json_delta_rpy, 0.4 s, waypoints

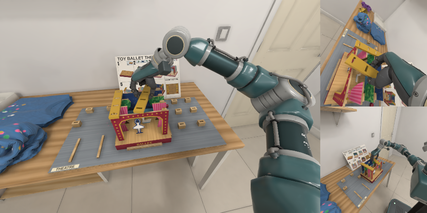R 517 -79 236, 12 -1 -99, 45 89 4, 29, tips 15 23 124, 24 67 126, 6 68 125, -11 42 56, -22 42 51. Base. Head -17 40. Camera 135 -29 495, 74 -22 -64, -29 -96 0

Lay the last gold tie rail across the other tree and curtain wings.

{"arm": {"position": {"x": 8.6, "y": -61.3, "z": -5.6}, "rotation": {"roll": 0.2, "pitch": 0.1, "yaw": 15.9}, "grip": 0.15, "thumb": {"thumb_x": 1.4, "thumb_y": 15.4, "thumb_z": -3.7}, "index": {"index_x": -1.3, "index_y": -8.3, "index_z": -2.2}, "middle": {"middle_x": -0.3, "middle_y": -5.1, "middle_z": -1.6}, "ring": {"ring_x": -0.2, "ring_y": 0.3, "ring_z": -0.3}, "little": {"little_x": 0.4, "little_y": 0.0, "little_z": 0.0}}, "base": {"forward": 0.1, "left": -0.1, "turn_left": 0.0}, "head": {"pan": 0.1, "tilt": 0.0}}
